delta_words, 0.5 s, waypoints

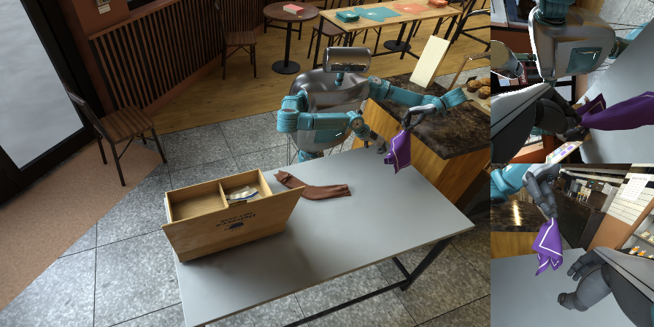R 588 927 1029, 22 93 31, 85 -2 -53, 37, tips 15 21 124, 21 73 125, 4 73 125. L 738 850 1072, -46 71 -53, 76 0 -65, 0, tips 10 -47 122, 21 -47 125, 4 -53 126. Base. Camera 1162, -1 70 71, 100 2 0

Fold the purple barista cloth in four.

R left 18 down 14 away 2 tipnear 18 ccw 6 tipleft 10 open 1t500500500i500500500m500500500 L right 1 down 7 near 48 tipnear 1 cw 1t507482491i499515493m501511495 B500500500
